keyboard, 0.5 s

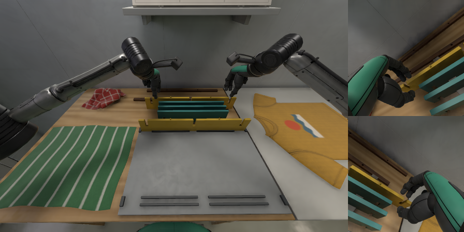R 242 278 427, -1 100 7, 0 -7 100, 27, tips 15 26 124, 24 67 126, 6 68 125, -10 40 66, -21 39 60. L -78 288 427, -1 100 6, -1 6 -100, 27, tips 15 -26 124, 24 -68 126, 6 -68 125, -10 -41 66, -21 -39 59. Base. Head 0 31. Camera 1199, 0 71 70, 100 0 0

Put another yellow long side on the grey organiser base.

R> d7 f33 w32 x1 L> a7 f31 w31 x1
